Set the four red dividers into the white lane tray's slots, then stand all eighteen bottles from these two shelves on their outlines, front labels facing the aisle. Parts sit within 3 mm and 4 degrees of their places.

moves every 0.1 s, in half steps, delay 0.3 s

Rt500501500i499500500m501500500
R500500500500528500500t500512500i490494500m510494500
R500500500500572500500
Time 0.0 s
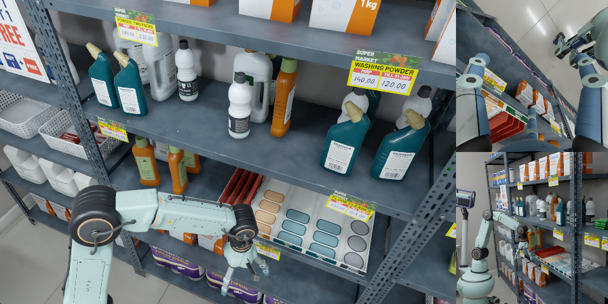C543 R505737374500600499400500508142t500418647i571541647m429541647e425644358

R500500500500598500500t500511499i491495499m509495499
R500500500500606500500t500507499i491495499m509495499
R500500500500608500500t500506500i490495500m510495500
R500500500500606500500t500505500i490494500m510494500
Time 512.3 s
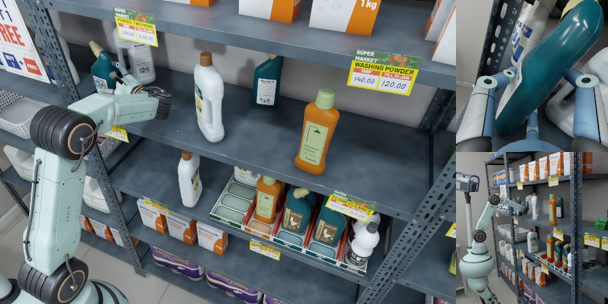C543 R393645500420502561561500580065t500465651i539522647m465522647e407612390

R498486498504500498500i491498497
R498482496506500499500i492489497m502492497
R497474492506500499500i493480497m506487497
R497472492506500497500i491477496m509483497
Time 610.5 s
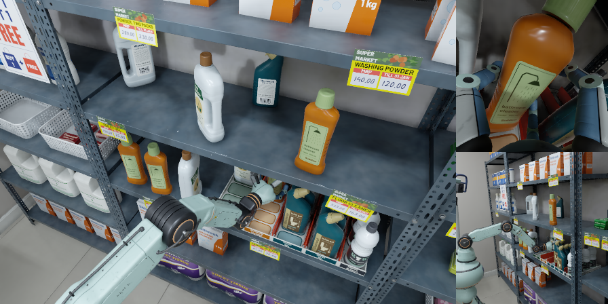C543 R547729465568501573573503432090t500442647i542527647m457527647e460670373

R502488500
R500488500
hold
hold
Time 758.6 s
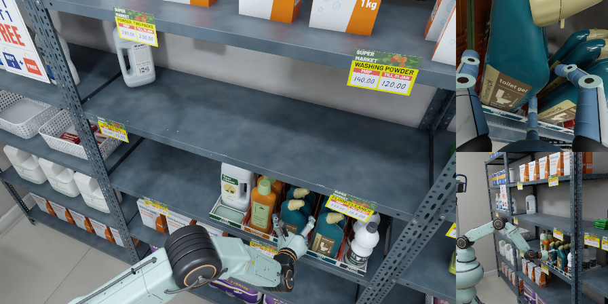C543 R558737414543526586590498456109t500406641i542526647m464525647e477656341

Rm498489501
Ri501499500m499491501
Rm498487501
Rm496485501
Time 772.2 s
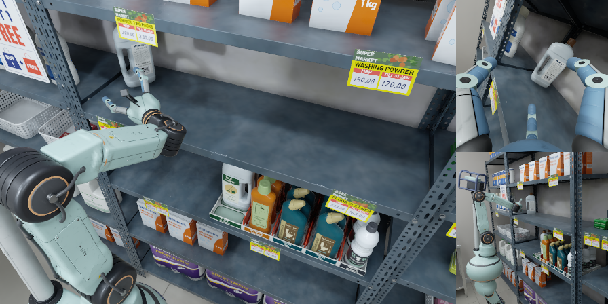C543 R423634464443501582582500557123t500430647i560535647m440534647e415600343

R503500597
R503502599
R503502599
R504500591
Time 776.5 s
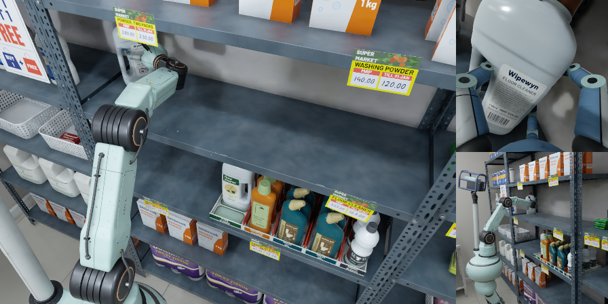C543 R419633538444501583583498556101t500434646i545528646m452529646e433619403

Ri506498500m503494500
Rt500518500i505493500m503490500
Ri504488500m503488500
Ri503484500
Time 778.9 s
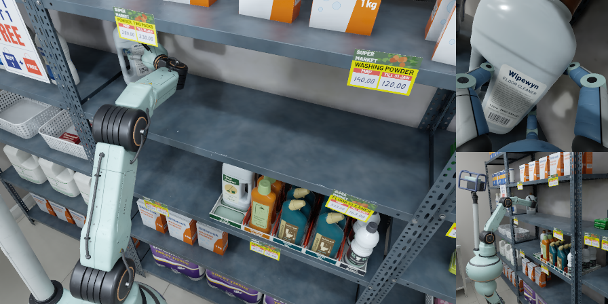C543 R419633538444501583583499556099t500434646i547526647m454527647e433619403

R500470496
R500468496
R502474496500500504500
hold
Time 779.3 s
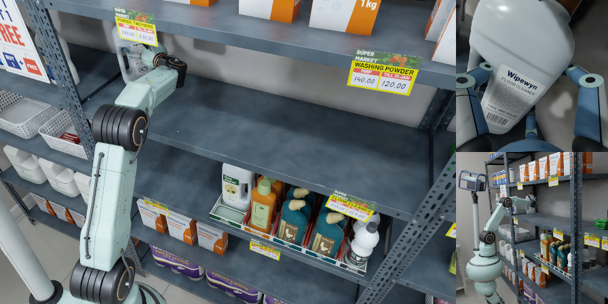C543 R419632538444501583583498556099t500433646i545525647m452525647e433619402

R500494498
hold
hold
hold
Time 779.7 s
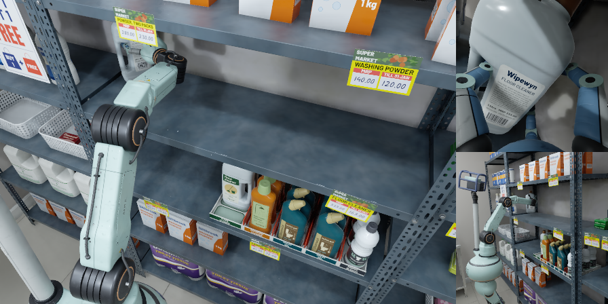C543 R419627538444500583583498556099t500433646i545525647m452525647e433619402

R500496496
R499496494
hold
hold
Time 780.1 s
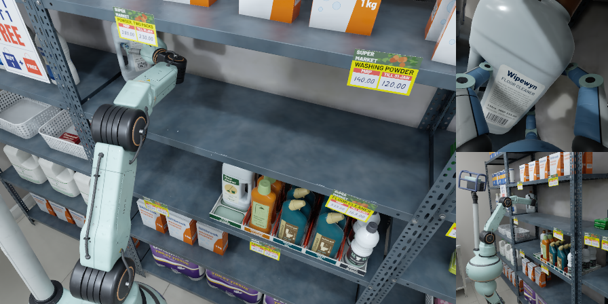C543 R419627538444500583583498556099t500433646i545525647m452525647e433619402

hold
R501494476498508504500
R502494448498518504500
R501490418500526502500
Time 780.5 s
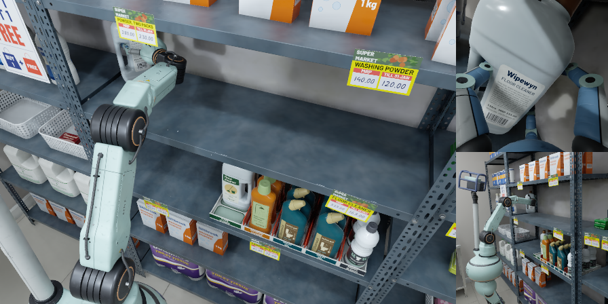C543 R419627537444500583583498556099t500433646i545525647m452525647e433618401

R503494400500532500500
R504496392498536502500
R502496394498536502500
R501496401498532502500
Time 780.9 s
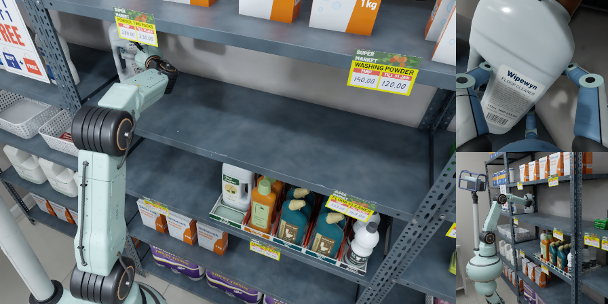C543 R419627525458500591591499542099t500433646i544525647m452525647e429610389

R502496410498530502500
R503496422498526502500
R501496432500524502500
R500494442500522502500
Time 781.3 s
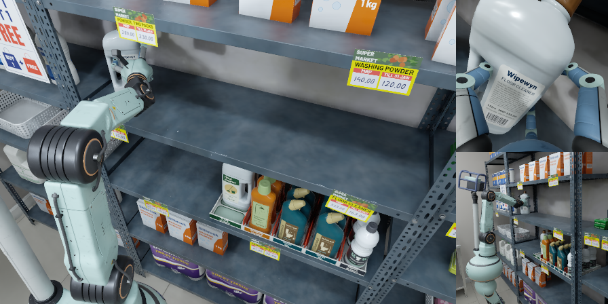C543 R421627503482500598598499518099t500433645i544525647m452524647e423601362

R500494444500520502500
R500492444500520502500
R502492444500520502500
R503494440500522502500
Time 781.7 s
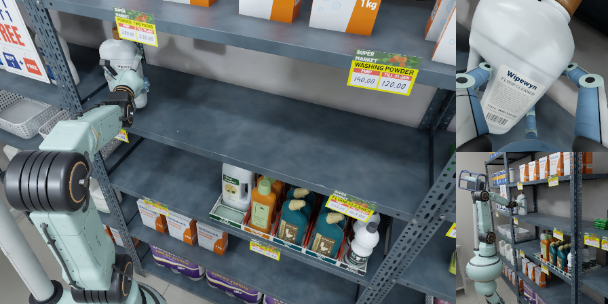C543 R422627488500500600600499500099t500433645i544525647m452524647e422600344

R503496434500524502500
R503494420502528502500
R506494410502532502500
R509492400500536502500
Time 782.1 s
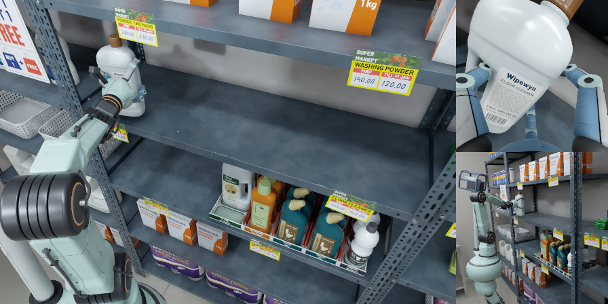C543 R422627475516500599599499484095t500432645i541525647m455523647e425601333

R514492395498536502500
R517492397498534502500
R520494406500532502500
R518496428502524500500
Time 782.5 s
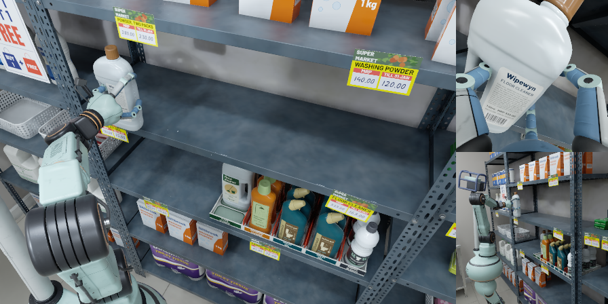C543 R424626454539499592592499461095t500432645i541525647m455523647e436605322

R511496451504516500500
R505496476
hold
hold
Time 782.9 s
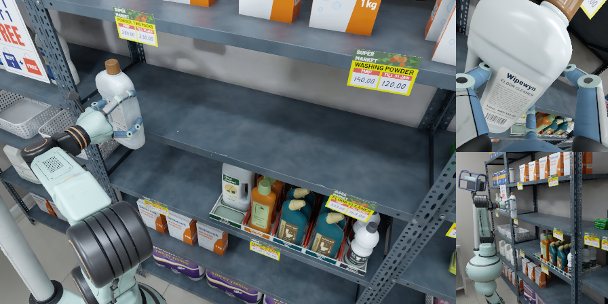C543 R429627435556500583583498444095t500432645i541525647m455523647e451610321

hold
hold
R500494498504502502500
B496501500
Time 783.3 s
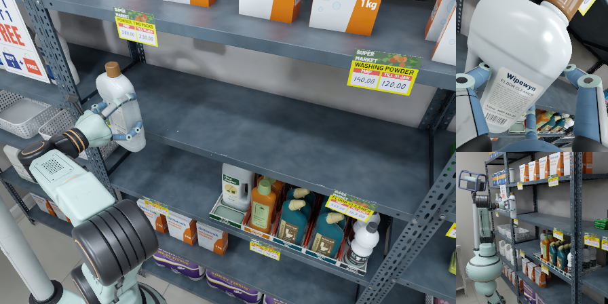C543 R429627434558500581581498442095t500432645i541525647m455522647e453610322

B486506500
B472512500
B460516500
B452520500
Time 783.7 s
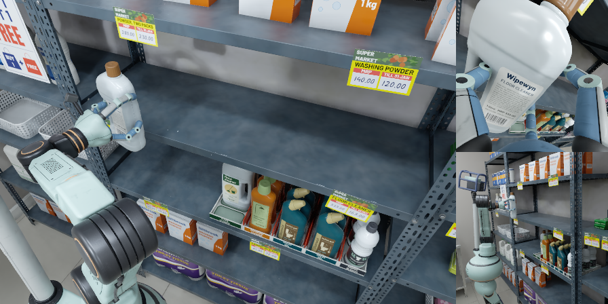C543 R429627433559500581581499441095t500432645i541525647m455523647e452610322

B449521500
B450520500
B458517500
B469513500
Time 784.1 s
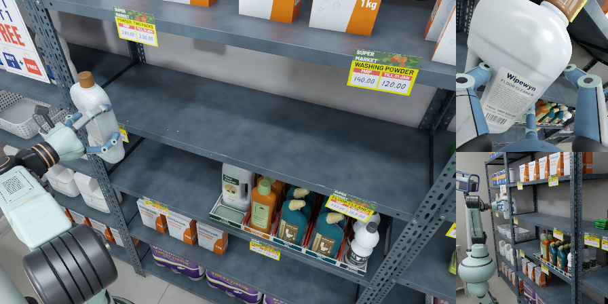C543 R414626419559499581581499441095t500432645i541525647m455523647e439610311

B483507500
hold
hold
hold
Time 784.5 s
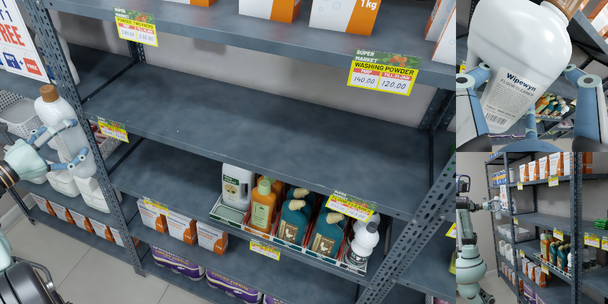C543 R400626405559499581581499441095t500432645i541525647m455522647e425610296

hold
hold
hold
hold
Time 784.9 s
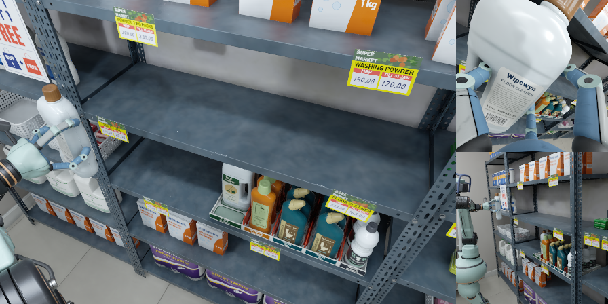C543 R401626407559500581581499441095t500432645i541525647m455523647e424610296

hold
hold
hold
R517494508502508502500
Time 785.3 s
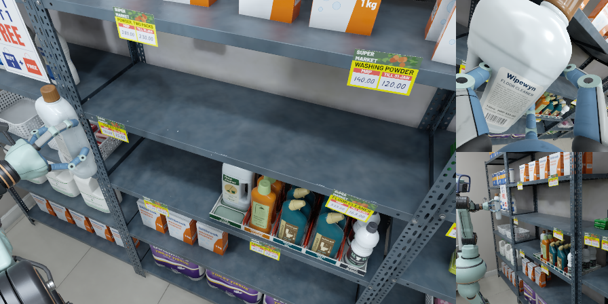C543 R401626406559499581581499441095t500432645i541525647m455523647e424610296

R538492518502518502500
R559492529502526500500
R575492534502532500500
R585494535500534500500
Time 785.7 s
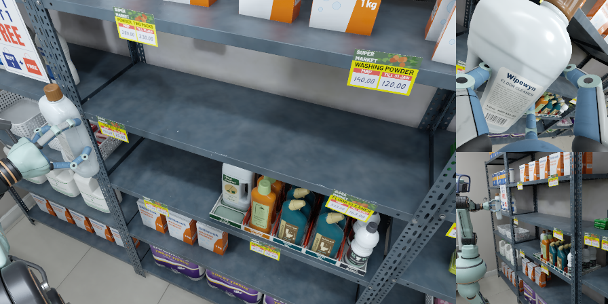C543 R403626408562499578578499438095t500432645i541525647m455522647e422609295

R587494536500536502500
R589496534502536500500
R589496536502536500500
R589496536502536500500
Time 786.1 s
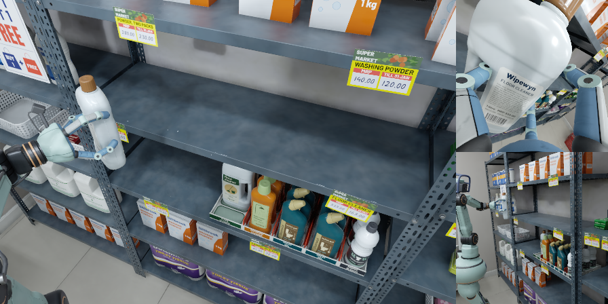C543 R418625414577499564564498423095t500432645i541525647m455522647e407604299

R590496538502538500500
R588496538500536500500
R587496536500534500500
R575496528502530500500
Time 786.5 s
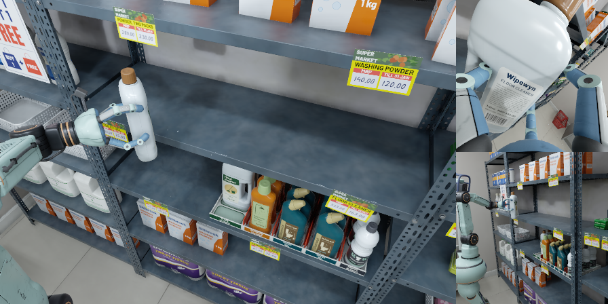C543 R441625422593500536536498407095t500432645i541525647m455523647e396600315

R564496525502528500500
R566494525502526498500
R569494528502528498500
R565496527502526500500
